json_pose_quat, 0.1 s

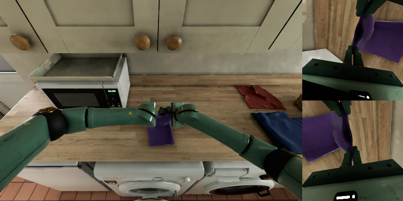R 524 -108 1046, 64 15 -75, 76 1 65, 7. L 520 -9 1054, 65 -14 -75, -76 -1 -65, 6. Base. Head 0 46. Camera 100 0 1584, 70 0 -72, 0 -100 0
{"right": {"position": [0.524, -0.108, 1.046], "rotation": [0.194, 0.639, 0.684, 0.293], "gripper": 0.007}, "left": {"position": [0.520, -0.009, 1.054], "rotation": [0.197, -0.647, 0.676, -0.293], "gripper": 0.006}, "base": [0.000, 0.000, 0.000], "head": [0.001, 0.799]}

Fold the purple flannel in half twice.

{"right": {"position": [0.531, -0.108, 1.034], "rotation": [0.206, 0.634, 0.681, 0.304]}, "left": {"position": [0.526, -0.009, 1.040], "rotation": [0.212, -0.640, 0.671, -0.307]}}
